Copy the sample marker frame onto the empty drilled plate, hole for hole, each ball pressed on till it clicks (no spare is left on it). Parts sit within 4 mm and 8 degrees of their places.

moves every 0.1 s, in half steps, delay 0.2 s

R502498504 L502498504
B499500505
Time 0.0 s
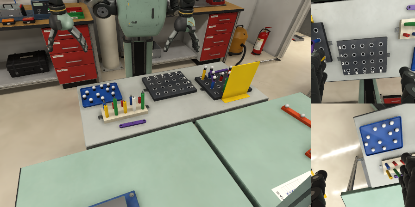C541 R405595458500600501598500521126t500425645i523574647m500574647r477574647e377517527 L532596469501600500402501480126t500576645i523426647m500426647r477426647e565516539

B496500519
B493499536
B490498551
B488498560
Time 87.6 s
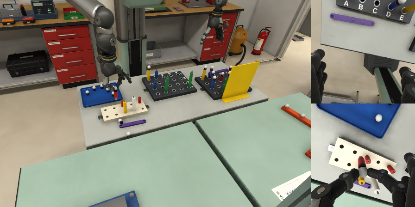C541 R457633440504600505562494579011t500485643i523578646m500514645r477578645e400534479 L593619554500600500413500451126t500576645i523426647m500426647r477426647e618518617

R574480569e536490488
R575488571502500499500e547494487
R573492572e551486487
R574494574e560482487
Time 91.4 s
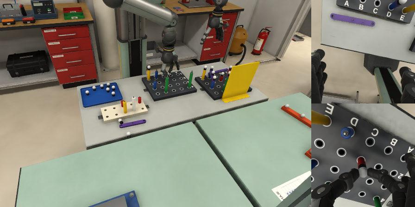C541 R522650500504600505561494579011t500485643i523578646m500514645r477578645e456545478 L593619554500600500413500451126t500576645i523426647m500426647r477426647e618518617

Rt500499500m500499500
Rm500500499
R496498500m500500499
Rt500499500m500500499
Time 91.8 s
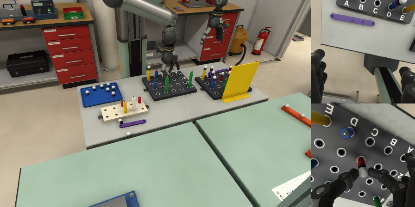C541 R522650500504600505561494579014t500483643i523578646m500515645r477578645e456545478 L593619554500600500413500451126t500576645i523426647m500426647r477426647e618518617

Rt500498500m500502500
Rt500492501i500508496m500507501r500508496
R498496501t500488501i500514492m500511501r500514492
R498492501t500490501i500517489m500509501r500517490
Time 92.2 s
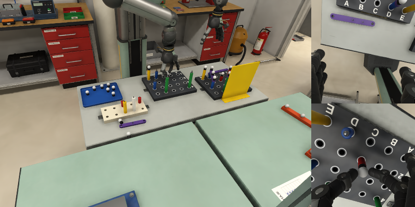C541 R522650500504600505561494579018t500481643i523578645m500517645r477578645e456545478 L593619554500600500413500451126t500576645i523426647m500426647r477426647e618518617

R498480501t500494501i500516489m500505501r500513491
R496466502i500512491r500512491
R491448500500498500500i500508494
R483434497500492500500i500504496r500506495
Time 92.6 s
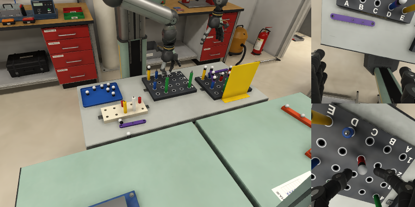C541 R522647500504600505561494579037t500472644i523596634m500526646r477595635e456544477 L593619554500600500413500451126t500576645i523426647m500426647r477426647e618518617

R460430490500488500500i500502498
R433438480500486500500i500501499
R413462474500486500500e416466486
R403484472500486500500e409476489
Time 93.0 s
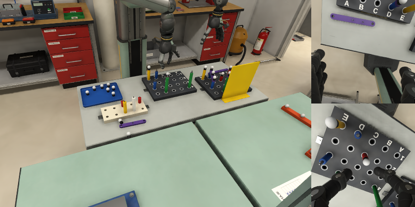C541 R516633498503600505556494582038t500471645i523602630m500527646r477602630e450536475 L593620554500600500413500451126t500576645i523426647m500426647r477426647e618518617

R401504471500484500500
R402514470500484500500
R403522472501486502500
R403522472498486501500
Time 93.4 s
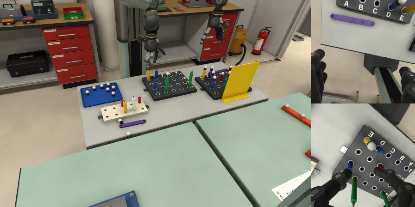C541 R496631492503600506546494588038t500471645i523602629m500527646r477602629e430531473 L593619554500600500413500451126t500576645i523426647m500426647r477426647e618518617

R403524472498484501500
R403524472500484500500
R401524471500486500500e418502527
R405522471498486501500
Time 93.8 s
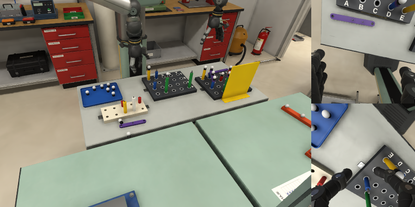C541 R475636486502600506536493593038t500471645i523602629m500527646r477602629e409533476 L593619554500600500413500451126t500576645i523426647m500426647r477426647e618518617

R404522469498486501500
R405522471498486501500
R406524473498484501500
R403524472501484502500
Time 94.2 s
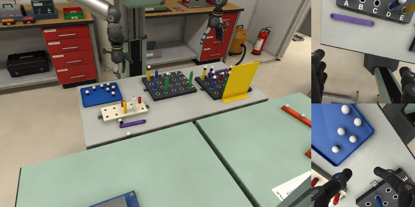C541 R452642479502600506524493597038t500471645i523602629m500527646r477602629e386535485 L593619554500600500413500451126t500576645i523426647m500426647r477426647e618518617

R403524472501486502500
R403524472498486501500
R404526474498484501500
R407526475498484501500
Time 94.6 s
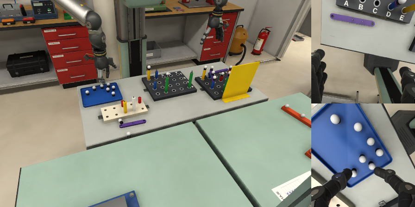C541 R434647474501600507514493599038t500471645i523602629m500527646r477602629e376537492 L593619554500600500413500451126t500576645i523426647m500426647r477426647e618518617

R419526478498484501500
R437524483501486502500
R459518488501488502500
R477514493498490501500
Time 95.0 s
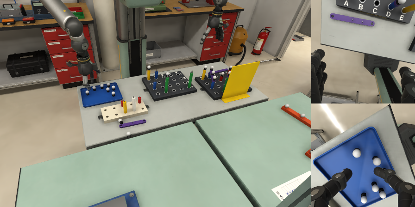C541 R413654468500600508502492600038t500471645i523602629m500527646r477602629e367540501 L593619554500600500413500451126t500576645i523426647m500426647r477426647e618518617

R491508500498494501500
hold
hold
hold
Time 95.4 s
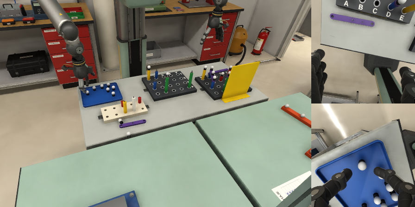C541 R410656467499600507497493600038t500471645i523602629m500527646r477602629e366540501 L593619554500600500413500451126t500576645i523426647m500426647r477426647e618518617

hold
hold
R502498504
R503498503
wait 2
R499498503
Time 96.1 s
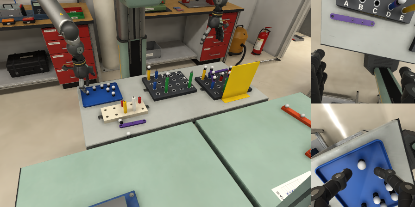C541 R411656467499600507497493600038t500471645i523602629m500527646r477602629e367540501 L593619554500600500413500451126t500576645i523426647m500426647r477426647e618518617

R499502503t500501500m500499500
R499520503t500504500m500495500
R499538503t500508500m500492500
R499532503t500511500m500489500
R498514501t500511500m500490500
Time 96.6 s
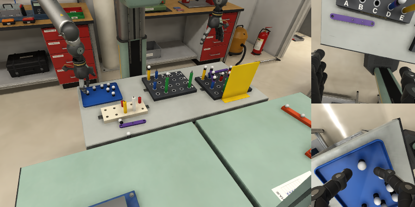C541 R411658467499600507497493600036t500472645i523602629m500526646r477602629e367540500 L593619554500600500413500451126t500576645i523426647m500426647r477426647e618518617

Rt500508498i500498502m500487496r500498502
Rt500500501i500501500m500499500r500501500
Rt500510496i500498502m500484493r500498502
Rt500524489i500497503m500467481r500495504
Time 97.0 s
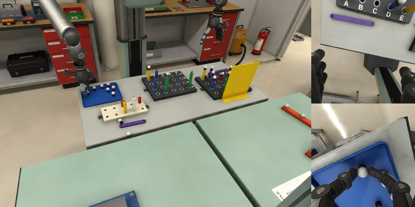C541 R411663467499600507497493600016t500482645i523602629m500515646r477602629e369542499 L593619554500600500413500451126t500576645i523426647m500426647r477426647e618518617

R501498502t500534480i500493506m500454466r500493506
R501496502t500532481i500492506m500456468r500494505
R503484501t500531482i500493506m500457470r500496503
R507472497t500529483i500493505m500458471r500496503
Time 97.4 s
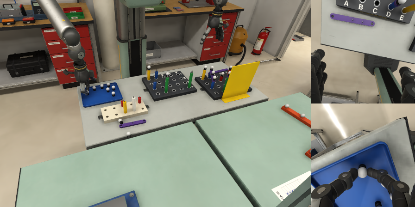C541 R411662467499600507497493600012t500483644i523599632m500513645r477596635e369542499 L593619554500600500413500451126t500576645i523426647m500426647r477426647e618518617

R526464486500506500500t500529484i500493504m500458472r500496503
R545460473500514500500i500494504
R563456460500520500500t500528484i500494503m500459472
R573458453502524499500i500494503
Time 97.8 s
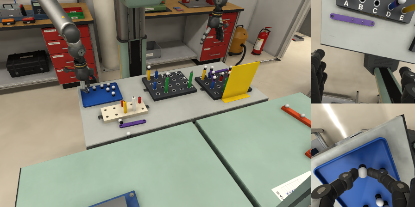C541 R413658465499600507499493600012t500484644i523590639m500513645r477591639e369541499 L593619554500600500413500451126t500576645i523426647m500426647r477426647e618518617

R577462451502524499500
R578462450500524500500t500528485i500495503m500459473r500499500
R578462450500526500500i500495502
R577464451500526500500
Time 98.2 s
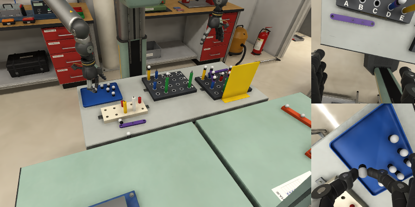C541 R428649455501600508515492599012t500484644i523583643m500513645r477589640e379539490 L593619554500600500413500451126t500576645i523426647m500426647r477426647e618518617

R578466450500524500500r500496502
R580468450500524500500r500494503
R578470450497526499500e580490467
R578470449497526499500r500495503
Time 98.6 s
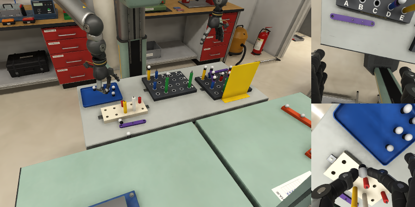C541 R445641443502600507534492594012t500484644i523578645m500513645r477588640e393538481 L593619554500600500413500451126t500576645i523426647m500426647r477426647e618518617

R568476455500524500500r500495502
R557484465500524500500
R537492476500522500500
R521500488499516498500
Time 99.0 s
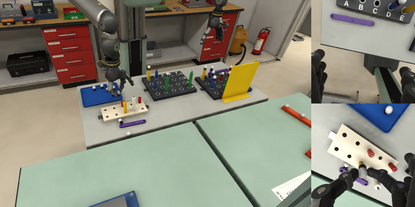C541 R462635432503600507551493586012t500484644i523578645m500513645r477581644e410536476 L593619554500600500413500451126t500576645i523426647m500426647r477426647e618518616

R507502497497508499500
hold
R499498503500500500500
hold
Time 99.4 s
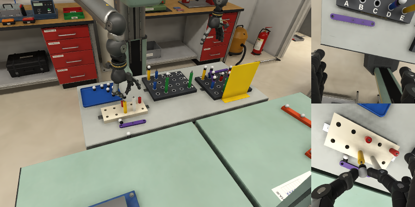C541 R468635428504600506561493579012t500484644i523578645m500513645r477578645e416537474 L593619554500600500413500451126t500576645i523426647m500426647r477426647e618518617

hold
hold
hold
R496498502
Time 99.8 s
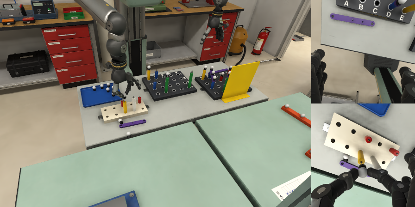C541 R468635428504600506561493579012t500484644i523578645m500513645r477578645e417537474 L593619554500600500413500451126t500576645i523426647m500426647r477426647e618518617

R495498503
hold
hold
hold
R499508503
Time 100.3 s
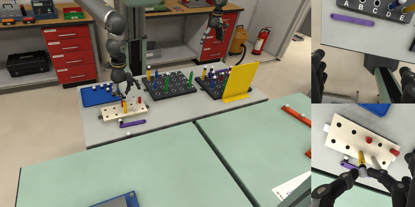C541 R467635428504600506561493579012t500484644i523578645m500513645r477578645e416537474 L593619554500600500413500451126t500576645i523426647m500426647r477426647e618518617

R499518503
R497520503
R498516501
R498514501
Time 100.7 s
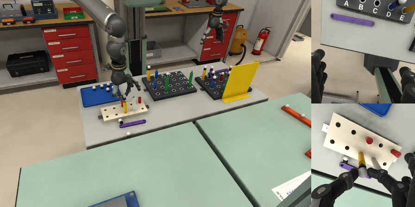C541 R468638428504600506561493579012t500484644i523578645m500513645r477578645e417538474 L593619554500600500413500451126t500576645i523426647m500426647r477426647e618518617

R499514503
hold
hold
hold
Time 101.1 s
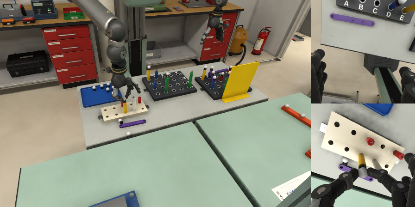C541 R468641428504600506561493579012t500484644i523578645m500513645r477578645e418540474 L593619554500600500413500451126t500576645i523426647m500426647r477426647e618518617

hold
R499510503
R497518503
R497524503
R497528503
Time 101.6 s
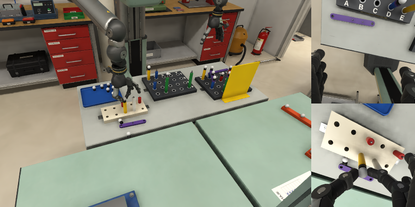C541 R468641428504600505561493579012t500484644i523578645m500514645r477578645e418541474 L593619554500600500413500451126t500576645i523426647m500426647r477426647e618518617

R497530503t500528484m500457470r500499500
R495526503t500529484m500456469
R495514503t500529483m500455468
R495498504t500531482m500453465
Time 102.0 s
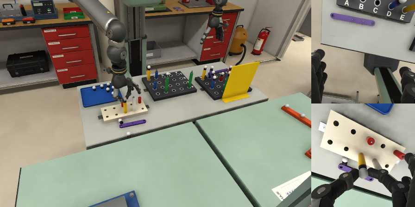C541 R468642428505600505561493579011t500485643i523578645m500514645r477578645e419541474 L593619555500600500413500451126t500576645i523426647m500426647r477426647e618518616

R497486503t500532481m500452464
R497472503m500452463
R497446503m500452464
R498426505
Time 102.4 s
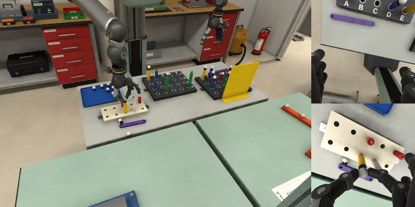C541 R468641428504600506561493579011t500485643i523578645m500514645r477577645e418541474 L593620554500600500413500451126t500576645i523426647m500426647r477426647e618518616

R503410507t500532481m500453465e501442502
R510402511500502500500e510420502
R523400520500504500500e511416506
R536412534e517426508
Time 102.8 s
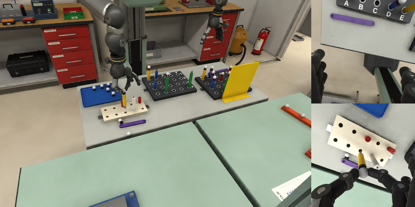C541 R468627429504600505561493579011t500485643i523578645m500514645r477577645e415532475 L593619554500600500413500451126t500576645i523426647m500426647r477426647e618518617

R552436551502504499500t500531482m500454466e522448505
R565468565e527476501
R573486572500504500500e534492497
R575492571500504500500
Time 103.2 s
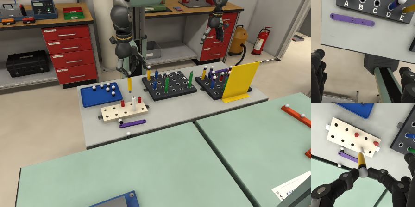C541 R475608435504600505564493577011t500485643i523578645m500514645r477577645e416516476 L593619554500600500413500451126t500576645i523426647m500426647r477426647e618517617

R576494573500504500500e547490498
R574496574502504499500e555482501
R574494574502504499500e558486502
R573494572e558496502
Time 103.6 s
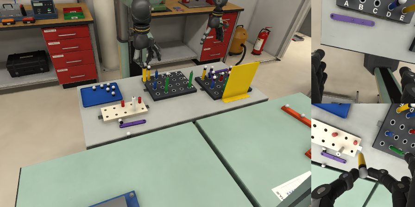C541 R494606452504600505566494575012t500485643i523578645m500514645r477577645e426513476 L593619554500600500413500451126t500576645i523426647m500426647r477426647e618517617

R573494572499504498500e558502502
R574494574e566502505
R573494572502504499500e570502507
R576496573502504499500e574502512
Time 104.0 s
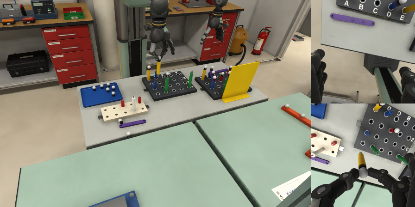C541 R508606466504600504568494573012t500485643i523578645m500514645r477577645e436512476 L593619554500600500413500451126t500576645i523426647m500426647r477426647e618518617

R573496572
R573502572499504498500
R562528562
R547558549502504499500
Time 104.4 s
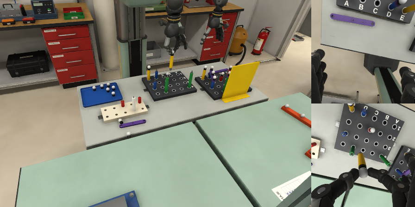C541 R525605481504600504570494571012t500485643i523578645m500514645r477577645e451512479 L593620554500600500413500451126t500576645i523426647m500426647r477426647e618518617

R530580530502504499500
R515592517499504498500e536554506
R505586511499504498500
R501568506499504498500
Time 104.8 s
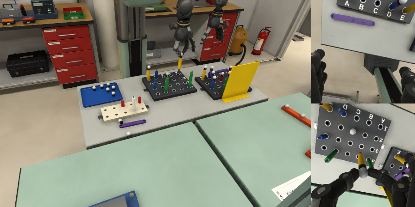C541 R537616492504600504572494569012t500485643i523578645m500514645r477577645e464520481 L593619554500600500413500451126t500576645i523426647m500426647r477426647e618518617

R496548502
R496530502500502500500
R496512502500502500500
hold
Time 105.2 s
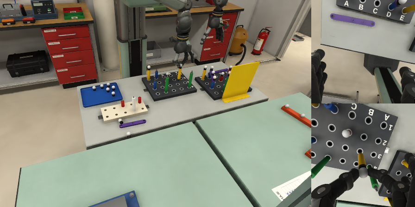C541 R538632493505600504574494567012t500485643i523578645m500514645r477577645e467530482 L593619554500600500413500451126t500576645i523426647m500426647r477426647e618518617

hold
hold
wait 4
R496504500
R494514501
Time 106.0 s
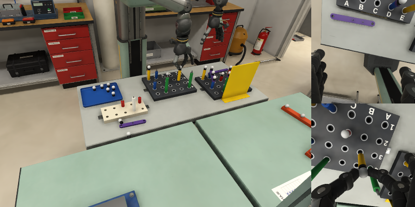C541 R538634493505600504575494566012t500485643i523578645m500514645r477577645e468531482 L593619554500600500413500451126t500576645i523426647m500426647r477426647e618518617

R495520503
R496522502
R498524501
R498524501
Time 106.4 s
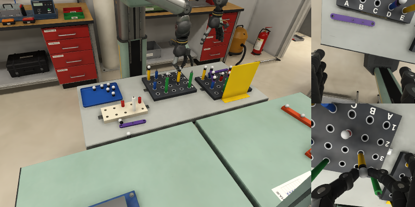C541 R538637493505600504575494566012t500485643i523578645m500514645r477577645e468534482 L593619554500600500413500451126t500576645i523426647m500426647r477426647e618518617

R496514502
hold
hold
hold
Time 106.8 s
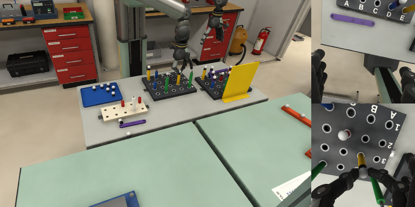C541 R538641493505600504574494566012t500485643i523578645m500514645r477577645e469536482 L593619554500600500413500451126t500576645i523426647m500426647r477426647e618518617

hold
Rt500517493m500473487
Rt500499500m500499500
Rm500500501
Rm500500499
Rt500500499m500500499
Rt500499500i500502499m500501500r500502499
Rt500494500i500506497m500505500r500506497
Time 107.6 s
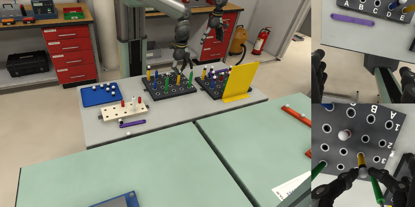C541 R538641493505600504574494566017t500482643i523578645m500517646r477577645e469536482 L593619554500600500413500451126t500576645i523426647m500426647r477426647e618518617

Rt500488501i500513493m500511500r500515492
R498494501t500488501i500514492m500511500r500515492
R498488501t500493501i500513492m500507500r500516490
R496478502i500511493m500502501
R494468501i500509493r500508494
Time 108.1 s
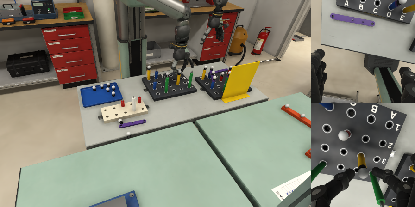C541 R538641493505600504574494566036t500473644i523590638m500526646r477591638e469535482 L593619554500600500413500451126t500576645i523426647m500426647r477426647e618518617

R477458498i500507495r500506496e481466491
R456452496500498500500e462462485
R428466492500496500500r500502498e439474478
R405482489i500501499r500501499
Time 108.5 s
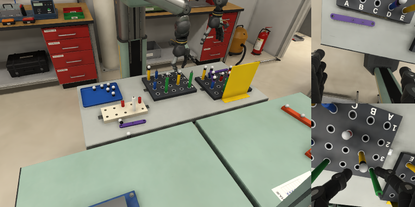C541 R536635493505600503574494567038t500471644i523600631m500527647r477600631e466531481 L593619554500600500413500451126t500576645i523426647m500426647r477426647e618517617

R397496486500496500500
R394506485500496500500
R395512487501496502500
R397514488501496502500e407500490
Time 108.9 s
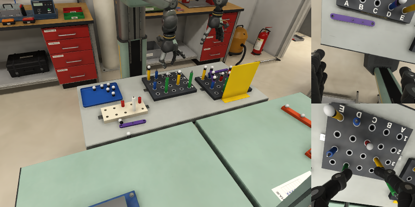C541 R515631490505600503572494569038t500471644i523602629m500527647r477603629e443527475 L593619554500600500413500451126t500576645i523426647m500426647r477426647e618518617

R397514488500496500500e411498497
R397514486500496500500
R398516485
R397518488501496502500
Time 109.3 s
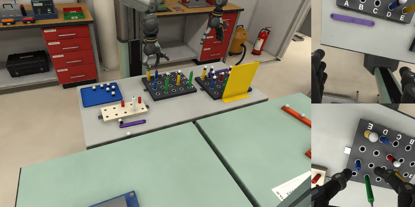C541 R496634488505600504570494571038t500471644i523602629m500527647r477603629e428527474 L593619554500600500413500451126t500576645i523426647m500426647r477426647e618518617

R397516488500496500500
R399514487500496500500
R397514486e400524535
R399514487498496501500e407522541
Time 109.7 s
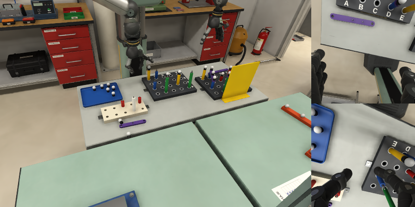C541 R474637485505600505568493573038t500471644i523602629m500527647r477603629e406529477 L593619554500600500413500451126t500576645i523426647m500426647r477426647e618517617

R397516486498496501500e407524547
R397516486501496502500e415524555
R397518486501496502500
R399522487
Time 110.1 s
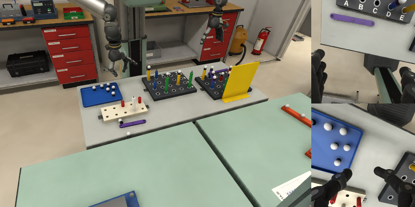C541 R449641482505600505566493575038t500471644i523602629m500527647r477603629e379535490 L593619554500600500413500451126t500576645i523426647m500426647r477426647e618517616

R402528488498498501500
R405534489498496501500
R423538491498496501500
R445540495501496502500
